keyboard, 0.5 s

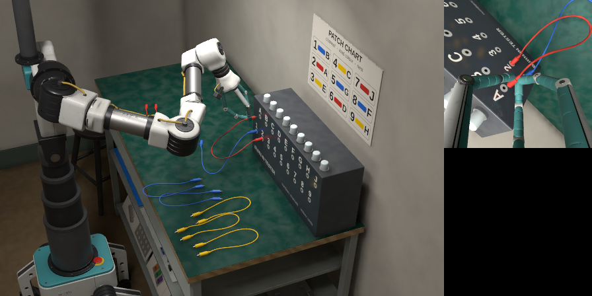R 89 1290 1944, 44 90 0, -50 24 83, 5, tips 0 -12 198, 2 5 196, -7 6 198. Base. Camera 1489, 0 59 81, 100 0 0

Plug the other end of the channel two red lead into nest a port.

> d12 w4 i1 e1 z4
